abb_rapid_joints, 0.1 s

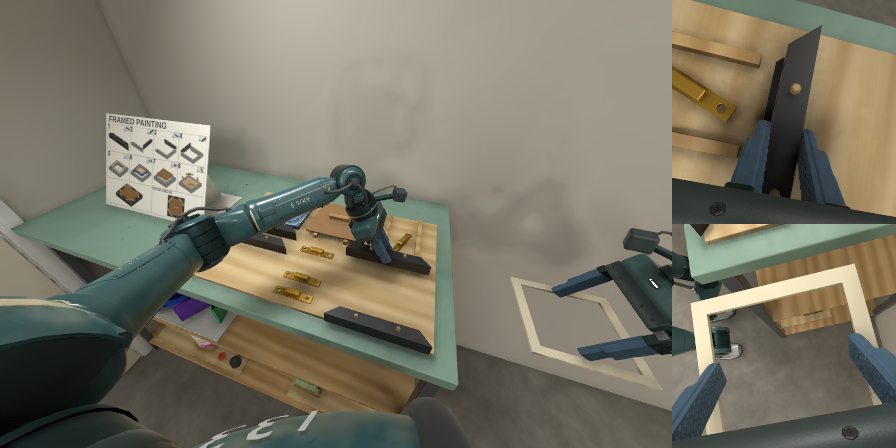R joints 50 64 -43 102 -78 88 -58, 439 -274 99, 0 50 -87, 100 0 0, 105. L joints 65 26 -63 79 -94 78 -44, 535 47 49, 0 -51 -86, -100 -1 0, 24. Torso joints 381. Base. Camera 111 29 461, 74 26 -62, 33 -94 0
T_ROB_R: MoveAbsJ [50.4,64.3,-42.6,101.6,-77.9,88.0,-58.4], vmax, fine, tool0;
T_ROB_R: g_MoveTo 104.7;
T_ROB_L: MoveAbsJ [65.2,26.4,-62.9,79.4,-93.6,78.2,-44.5], vmax, fine, tool0;
T_ROB_L: g_MoveTo 23.9;
Set_torso [381.4];
Set_base [0.0,0.0,0.0];

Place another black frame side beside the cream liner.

T_ROB_R: MoveAbsJ [50.4,64.4,-42.6,101.6,-77.8,88.0,-58.4], vmax, fine, tool0;
T_ROB_R: g_MoveTo 108.0;
T_ROB_L: MoveAbsJ [67.9,27.2,-62.1,84.6,-93.5,80.0,-36.6], vmax, fine, tool0;
T_ROB_L: g_MoveTo 15.9;
